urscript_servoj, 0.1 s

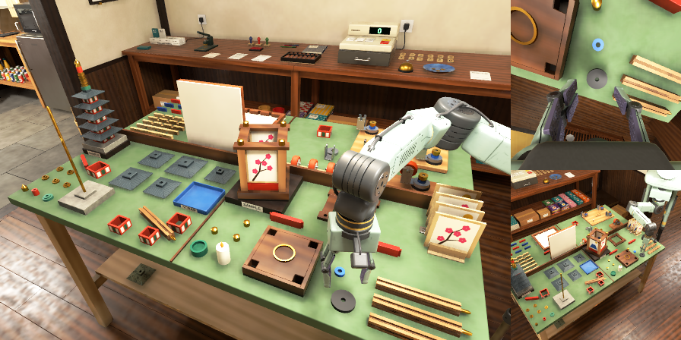R joints 44 106 -86 86 106 -95 143, 781 6 91, -1 0 -100, -98 17 1, 62. Torso joints 595. Base. Camera 967 416 642, -3 -83 -56, -100 7 -5
servoj([0.7697, 1.8572, -1.5054, 1.5031, 1.8577, -1.6563, 2.4997])
rq_move(123)
set_torso([0.595])
set_base([0.000, 0.000, 0.0000])

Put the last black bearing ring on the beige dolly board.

servoj([0.7723, 1.8453, -1.5126, 1.5112, 1.8432, -1.6444, 2.5021])
